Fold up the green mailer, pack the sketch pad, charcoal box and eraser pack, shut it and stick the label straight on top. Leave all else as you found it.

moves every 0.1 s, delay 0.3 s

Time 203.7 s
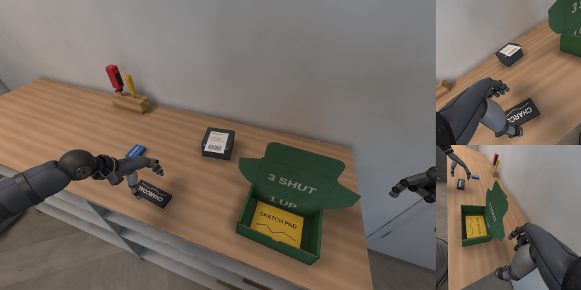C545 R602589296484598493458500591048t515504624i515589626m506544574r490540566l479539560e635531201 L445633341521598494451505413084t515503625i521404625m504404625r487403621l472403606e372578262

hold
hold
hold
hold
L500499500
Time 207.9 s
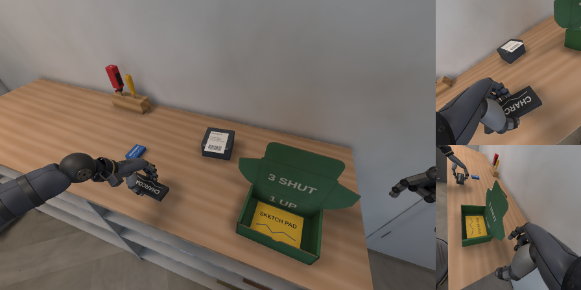C545 R602589296484598493458500591048t515504624i515589626m506544574r490540566l479539560e635531201 L446635341521598494452505412044t516485624i520426626m503426625r487427622l472416609e372580262

L532475481
L533480483
L536486485l500501500
L539491486500499499500
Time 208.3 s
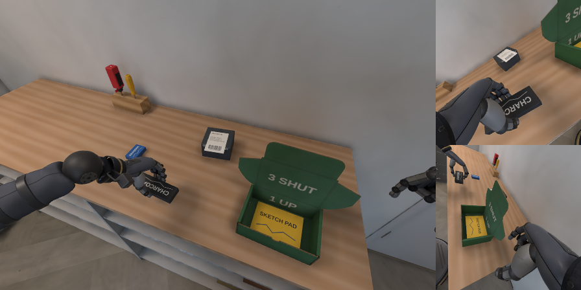C545 R602589296484598493458500591048t515504624i515589626m506544574r490540566l479539560e635531202 L458625333520598495453505412044t514485624i520426626m504426625r487427622l472418609e374582264

L541495487
L543498488t501479496m501510497l500501500
L543499489
L543499489l500502500
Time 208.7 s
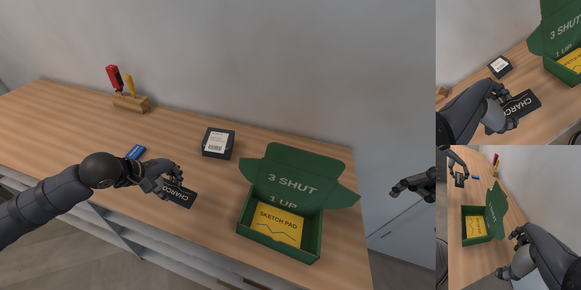C545 R602589296484598493458500591048t515504624i515589626m506544574r490540566l479539560e635531201 L474620327521598495454505411041t515484624i520430625m503425626r487426622l472418609e384596271

L543500489t500479496i500509498
L544500489500499500500
L543500489
L543500489l500502500
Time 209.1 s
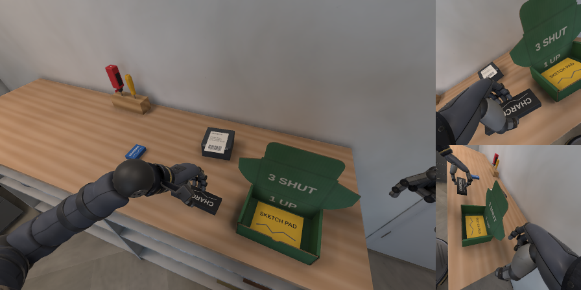C545 R602589296484598493458500591048t515504624i515589626m506544574r490540566l479539560e635531201 L493620322521598495454505411041t515484624i521430625m504426626r487427622l472420609e402609281

L543500489
L543500489
L543499489
L543500489500499500500i500508498l500502500
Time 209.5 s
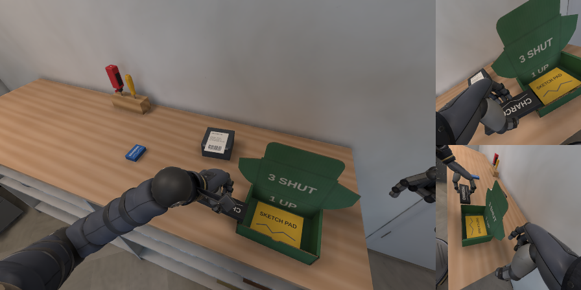C545 R602589296484598493458500591048t515504624i515589626m506544574r490540566l479539560e635531201 L511620318520598495455505411041t515484624i521430625m504426626r487427622l472422609e422617287

L543499489e541498512
L543500489e537492516
L542501491e536493511
L540503493l500502500e536497503
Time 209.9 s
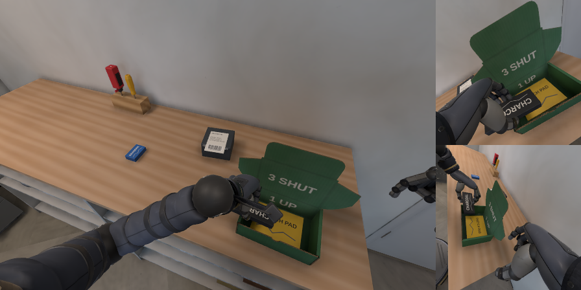C545 R602589296484598493458500591048t515504624i515589626m506544574r490540566l479539560e635531201 L530620313520598495456505411041t515484624i521430625m504426626r487427622l472424609e441619291

L531511497e524501497
L517523503e505505494
L505533506e491507491
L500536506500499499500e487508490
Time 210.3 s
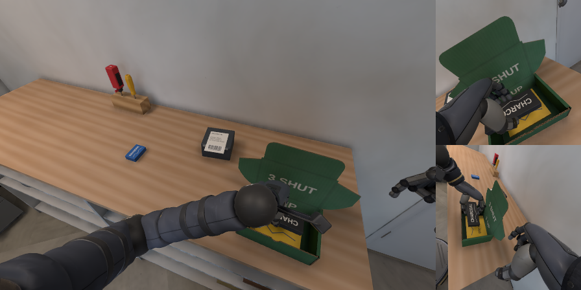C545 R602589296484598493458500591048t515504624i515589626m506544574r490540566l479539560e635531201 L546622310520598495456505411041t515484624i521430625m504426626r487427622l472425609e455617294

L500533503l500501500e489507491
L501528502
L501522501
L500517500
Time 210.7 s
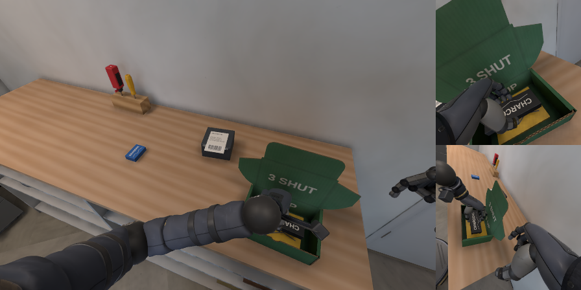C545 R602589296484598493458500591048t515504624i515589626m506544574r490540566l479539560e636531201 L548637312521598495456505410041t515484624i521430625m504426626r487427622l472426609e452620290

L499514499t501481496i500505499l500501500
L499514500t502480496m500508499
hold
hold
